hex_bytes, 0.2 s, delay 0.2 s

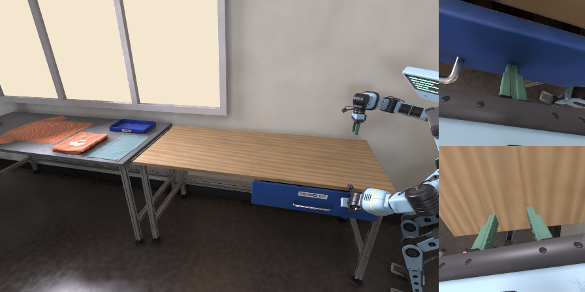R 857 652 1499, -2 100 -10, 25 10 96, 50. L 703 955 1137, 19 71 68, 97 -1 -26, 0. Base. Camera 1031, -1 44 90, 100 3 0

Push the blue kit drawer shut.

8008008008008008008CA74B8026DB80A7D980FDF6800800800
